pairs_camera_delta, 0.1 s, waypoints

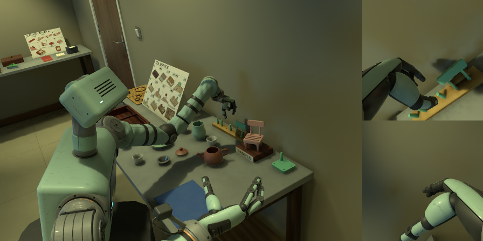R 96 118 611, 18 -61 77, 97 1 -23, 81, tips 13 -10 103, 18 89 104, 3 90 105. L 232 -29 1535, 14 89 44, -80 36 -49, 24, tips 13 -14 105, 13 -65 105, 5 -37 62. Base. Camera 802, -14 -88 -45

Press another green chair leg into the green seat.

R: position x=+0 y=+1 z=-1 rotation rx=+0.1 ry=+0.0 rz=+0.0 | L: position x=+4 y=+5 z=+20 rotation rx=+0.2 ry=-0.3 rz=-0.6 grip=+1 thumb thumb_x=+0 thumb_y=+0 thumb_z=+0 index index_x=+0 index_y=+0 index_z=+0 middle middle_x=+0 middle_y=+0 middle_z=+0 | base forward=+0 left=+0 turn_left=+0.0
